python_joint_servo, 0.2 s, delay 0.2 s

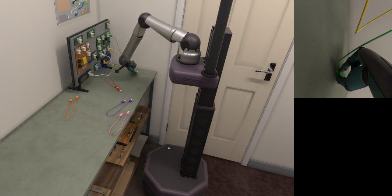R joints 31 80 8 74 90 -58 -88, 455 -378 865, -59 -33 -74, 49 -87 1, 1, tips 15 34 124, 17 54 125, 6 46 63, -10 43 56, -22 42 51. Torso joints 865. Base. Camera 120 1258 1667, 11 -84 -53, -98 -17 7
arm.servo_j([0.537, 1.399, 0.135, 1.294, 1.563, -1.011, -1.541])
arm.gripper.move(0.001)
arm.move_thumb(0.015, 0.034, 0.124)
arm.move_index(0.017, 0.054, 0.125)
arm.move_middle(0.006, 0.046, 0.063)
arm.move_ring(-0.010, 0.043, 0.056)
arm.move_little(-0.022, 0.042, 0.051)
torso.move(0.865)
base.move(0.000, 0.000, 0.000)

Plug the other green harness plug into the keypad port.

arm.servo_j([0.471, 1.484, 0.112, 1.187, 1.600, -1.154, -1.630])
arm.gripper.move(0.000)
arm.move_index(0.016, 0.058, 0.125)
arm.move_middle(0.006, 0.045, 0.068)
arm.move_ring(-0.010, 0.042, 0.059)
arm.move_little(-0.021, 0.040, 0.056)
